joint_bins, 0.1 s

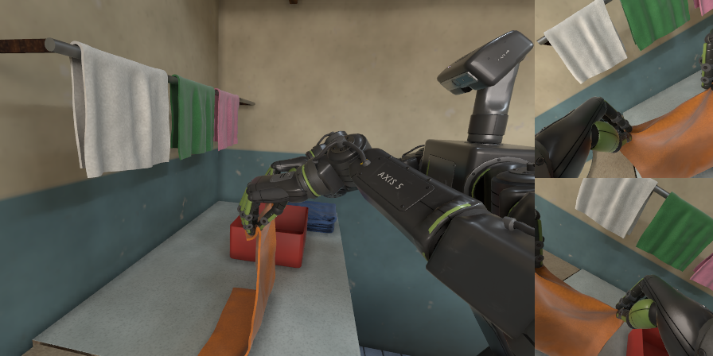R joints 68 13 -58 117 22 -101 70, 493 35 290, 33 21 -92, 94 4 35, 0, tips 14 42 125, 21 54 127, 3 57 124, -13 48 122, -27 50 110. L joints 79 70 -65 132 50 -69 70, 480 227 291, 34 -17 -93, -94 -5 -33, 0, tips 15 -40 125, 22 -53 126, 3 -52 125, -12 -47 121, -28 -49 110. Torso joints 464. Base. Camera 347 701 487, 23 -95 -21, -97 -24 4

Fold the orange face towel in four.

128 128 128 128 128 128 128 0 128 128 128 128 128 128 128 128 128 128 128 128 128 128 128 128 128 128 128 128 128 128 0 128 128 128 128 128 128 128 128 128 128 128 128 128 128 128 128 128 128 128
